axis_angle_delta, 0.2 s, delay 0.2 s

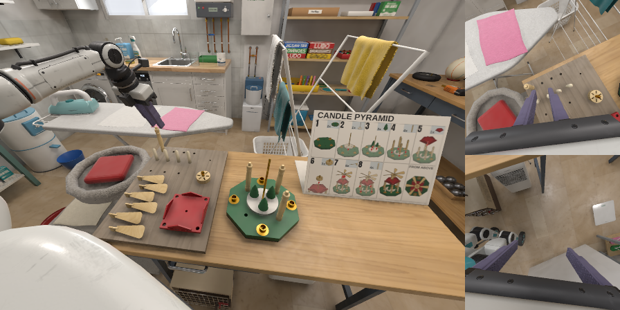R 222 -458 133, 0 0 -100, 1 -100 0, 128. L 496 605 190, 33 3 -94, 12 -99 1, 31. Base. Head 31 39. Camera 143 45 511, 66 40 -63, 52 -85 0

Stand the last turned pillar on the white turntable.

right position: 0.0 0.0 0.0
left position: 0.6 5.0 -1.4; rotation: 0.86 -0.28 0.43 0.8
base: 0.0 0.0 0.0
head: -0.1 0.0
